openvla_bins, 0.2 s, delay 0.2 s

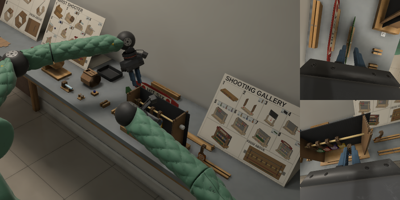R 29 83 1512, 52 16 84, 74 42 -53, 11. L -63 -85 1861, 23 91 34, -68 41 -61, 24. Base. Camera 1124, 4 -81 -58

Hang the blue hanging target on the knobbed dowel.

130 125 131 128 128 128 1 128 128 128 128 128 128 55 128 128 128
